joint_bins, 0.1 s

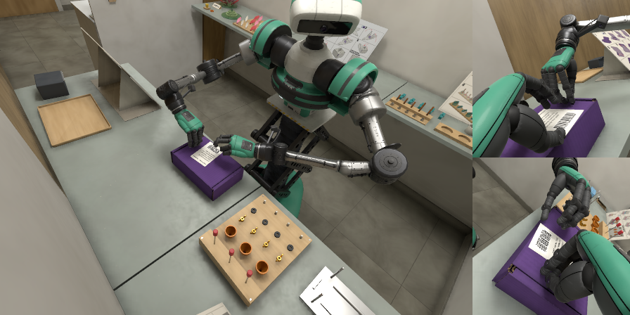R joints 57 33 -41 82 95 -88 -67, 508 -98 901, -2 14 -99, -20 97 14, 0, tips 11 42 121, 22 48 125, 3 50 124, -12 51 122, -28 53 109. L joints 64 60 -87 122 133 11 -49, 454 -2 921, 25 -69 -68, -64 41 -65, 38, tips 15 -20 124, 24 -73 125, 6 -73 125, -10 -40 66, -21 -39 60. Torso joints 239. Base. Camera 896 490 1574, -50 -47 -73, -76 65 11

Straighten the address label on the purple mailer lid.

128 128 128 128 128 128 128 0 128 128 128 128 128 128 128 128 128 128 128 128 128 128 128 126 132 129 132 126 128 129 102 128 128 128 128 128 128 128 128 128 128 128 128 128 128 128 128 128 128 128
